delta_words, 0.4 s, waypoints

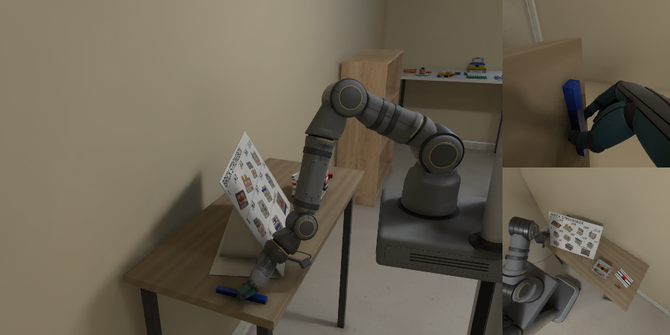R -40 643 822, -61 76 24, -37 0 -93, 9, tips 13 23 104, 13 53 105, 5 37 62. Base. Camera 654, -1 37 93, 100 3 0

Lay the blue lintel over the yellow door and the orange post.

R close 9t500504500i501494500m499500500 B500500500
